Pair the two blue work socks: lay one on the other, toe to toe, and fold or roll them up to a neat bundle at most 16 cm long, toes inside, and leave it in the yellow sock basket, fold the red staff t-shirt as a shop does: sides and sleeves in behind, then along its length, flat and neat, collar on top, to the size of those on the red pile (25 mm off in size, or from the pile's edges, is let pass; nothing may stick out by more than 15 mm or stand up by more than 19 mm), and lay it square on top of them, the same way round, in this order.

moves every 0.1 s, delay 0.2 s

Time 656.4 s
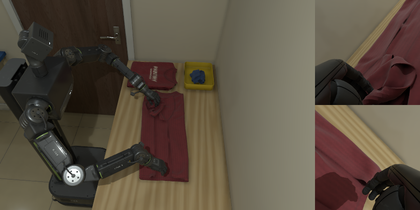C549 R505799395497600500600503497035t513516605i518563605m503564605r490563603l477565592e414752364 L499808514524596486416528546010t513473605i517451606m503449605r490449602l477448592e412750575

L500497500501500500500t500495500i500507500m500506500r500505500l500505500
L501492499501499501500t500494500i500507499m500506500r500505500l500505500
L503485499502498502500t500494500i500507499m500506500r500505500l500505500
L505479498502497504500t500493499m500506499r500505500l500505500
L507475498502497505500t500491498m500506499r500505500l500506500
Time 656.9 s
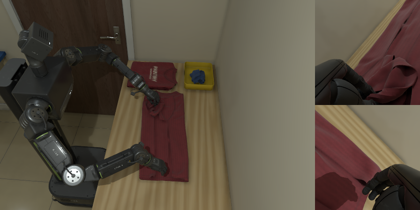C549 R505799395497600500600503497035t513516605i518563605m503564605r490563603l477565592e414752364 L499806514523596487415527546000t513468606i518457606m503457606r490455602l476454592e413749575

L508475498503497505500t501490497m500502499r500505500
L510477498503496506500t501484494i499508497m501503498
L511481497503496506500t502479492i499511496m501504497
L513487497504495507500
L517494497504495508500
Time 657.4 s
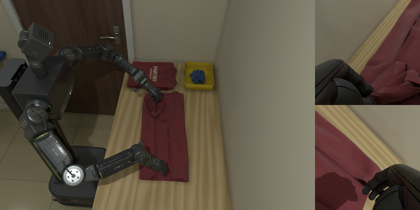C549 R505799395497600500600503497035t513516605i518563605m503564605r490563603l477565592e414752364 L503797513516598492411518542000t512467605i518457606m503459606r490462602l476460592e418745573

L521499496504494509500
L525504495505494510500t502479493
L526507495505494511500
L525508495505494511500m500505498
L522509495504495510500
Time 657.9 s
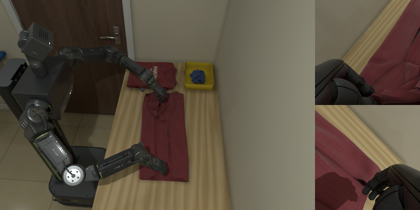C549 R505799395497600500600503497035t513516605i518563605m503564605r490563603l477565592e414752364 L512797512502600499406503535000t513466606i519457606m503459606r490462602l476460592e428744564

L517510496504496509500i497512495m501506497
L513512497503497507500
L510512498503497506500
L508513498502497505500
L507512498502498504500
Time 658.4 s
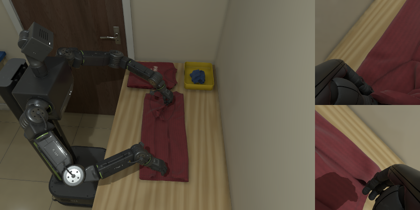C549 R505799395497600500600503497035t513516605i518563605m503564605r490563603l477565592e414752364 L520802510489599503405488530000t512465606i517455606m504459606r490462602l476460592e437745551

L505509499501499503500
L503505499501499502500
hold
hold
hold
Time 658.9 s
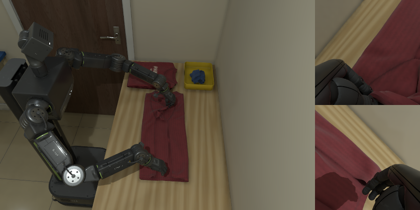C549 R505799395497600500600503497035t513516605i518563605m503564605r490563603l477565592e414752364 L522806510483599505405483527000t513465606i516455606m504459606r490462602l476460592e440745545

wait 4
L499502500
L500504500
L501507499
L502507499
hold
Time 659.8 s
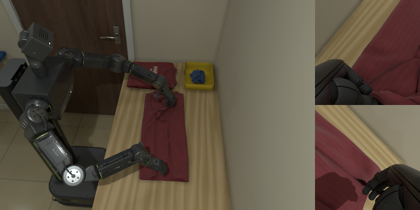C549 R505799395497600500600503497035t513516605i518563605m503564605r490563603l477565592e414752364 L522807510483599505405483527000t513465606i516455606m504459606r490462602l476460592e440745544

hold
hold
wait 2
L502499500500500499500t501483494i500511496m500504498r499498500l500498500
L505499499499500497500t500498498i501499499m499493500r499492500l498490501
L508499498499500496500t500514499i501486500m500481501r499479501l499481501
